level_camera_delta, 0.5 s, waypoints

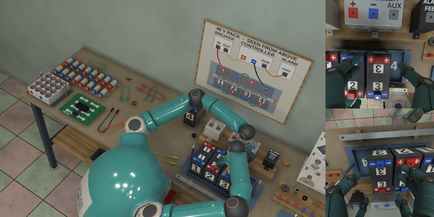R 398 1430 944, 9 98 16, -84 -1 55, 86, tips 0 -51 145, 12 54 146, -12 50 146. L 457 1430 1036, 9 98 16, 84 2 -55, 86, tips 0 51 145, 12 -50 147, -12 -54 146. Base. Camera 1603, 4 73 68, 100 -5 0

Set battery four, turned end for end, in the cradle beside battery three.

R500491500498500498498i500496501m500500501 L500491500499501498498i500500500m500504501 B500500500
